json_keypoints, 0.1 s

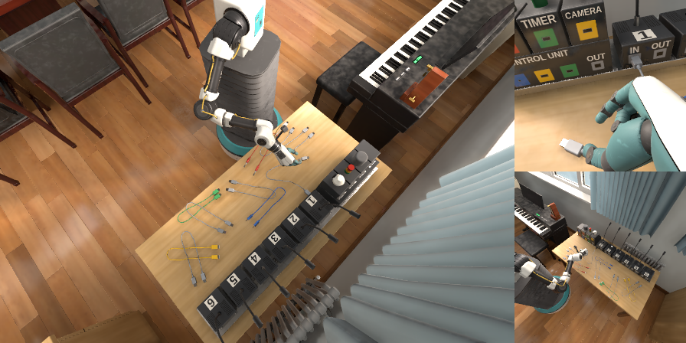R 496 -399 71, 48 51 -71, 73 -69 -1, 16, tips 15 25 124, 15 69 126, 6 44 74, -10 40 66, -22 39 60. Base. Camera 535 -929 1199, -16 31 -94, 89 45 0
{"arm": {"points": [438.4, -460.5, 156.0, 482.7, -386.3, 70.8, 509.2, -411.3, 70.5], "thumb": [15.2, 25.0, 124.3], "index": [15.1, 69.2, 125.5], "middle": [6.4, 43.7, 73.9], "ring": [-10.0, 40.3, 65.8], "little": [-21.6, 38.9, 59.6]}, "base": [0.0, 0.0, 0.000]}

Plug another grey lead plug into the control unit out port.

{"arm": {"points": [439.2, -461.1, 146.0, 481.7, -385.5, 61.2, 508.9, -409.4, 61.2], "thumb": [15.5, 24.3, 124.3], "index": [15.0, 68.8, 125.5], "middle": [6.4, 43.8, 74.1], "ring": [-10.0, 40.3, 65.5], "little": [-21.1, 39.0, 59.2]}}
